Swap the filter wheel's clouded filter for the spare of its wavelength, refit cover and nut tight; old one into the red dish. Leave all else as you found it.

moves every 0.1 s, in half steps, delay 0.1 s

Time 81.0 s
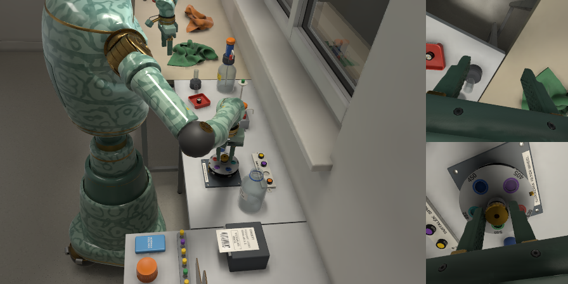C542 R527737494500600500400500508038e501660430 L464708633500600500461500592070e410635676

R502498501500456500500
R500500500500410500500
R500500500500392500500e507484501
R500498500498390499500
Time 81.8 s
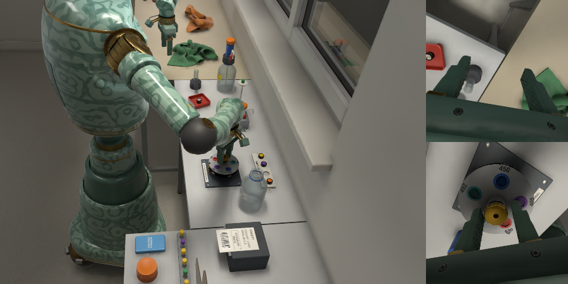C542 R527737493500600500446500416038e502657430 L464708633500600500461500592070e410634676

R500498500498390499500
R499500502500390500500
R500500500500390500500
R500500500498390499500e507490504
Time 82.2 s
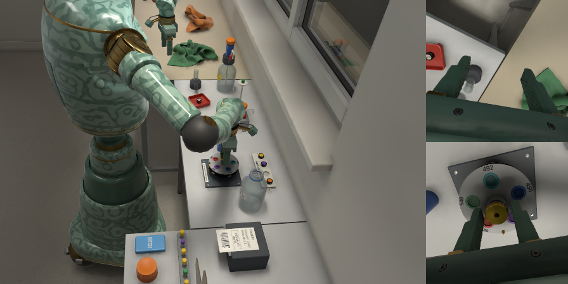C542 R527737494500600500516500401038e503655430 L464708633500600500461500592070e410634676

R500498500498390499500
R500498500500390500500
R500500500500390500500
R500500500498390499500
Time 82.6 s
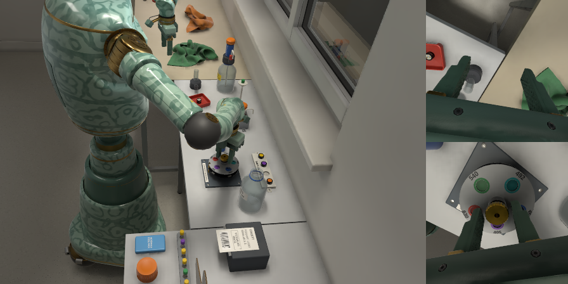C542 R527737494500600500589500454038e504653431 L464708633500600500461500592070e410635676

R497498500498390499500
R500498500500390500500e507486504
R500500500500390500500
R500500500498390499500
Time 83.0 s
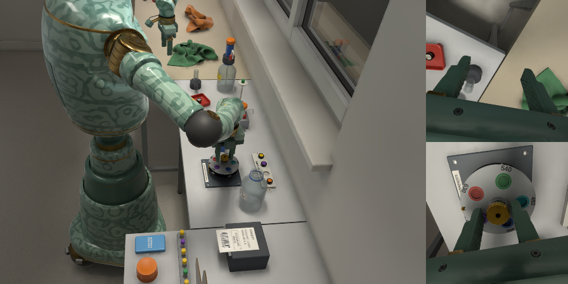C542 R527737493500600500594500535038e506651431 L464708633500600500461500592070e410635676

R498500499498390499500
R500498500498390499500
R500498500498390499500
R499500502499388502500
